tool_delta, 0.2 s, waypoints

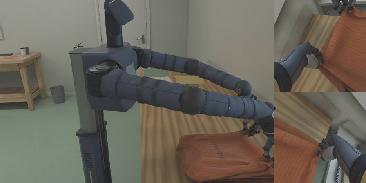R 491 578 736, -29 96 4, 95 29 -12, 4, tips 15 42 123, 21 60 125, 4 61 125, -12 56 122, -27 58 109. L 504 579 949, -25 96 15, -81 -29 50, 2, tips 20 -41 123, 21 -59 126, 4 -57 125, -12 -52 122, -27 -53 110. Base. Camera 1490, -2 34 94, 100 4 0

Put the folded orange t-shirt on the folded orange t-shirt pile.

R500502501500500500496t503517493i499488495m500495499r500499500l500500500 L499498500500500500498t498481492i499514495m500506497r500500500l500500500 B500500500
